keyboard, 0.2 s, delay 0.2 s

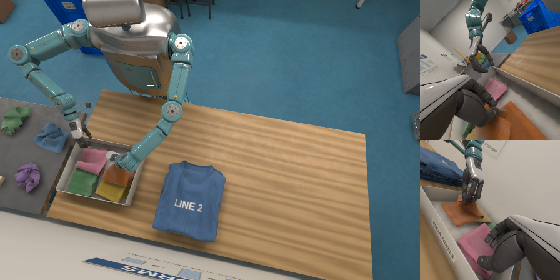R -639 1090 431, 12 98 -13, 14 -15 -98, 29, tips 15 25 124, 21 69 125, 4 69 125. L -474 1096 321, -16 99 4, 93 17 -34, 3, tips 16 -42 122, 20 -58 124, 4 -61 125. Base. Camera 1982, -1 93 37, 100 1 0

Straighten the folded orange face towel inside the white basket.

L> a3 r4 s2 j1 x3
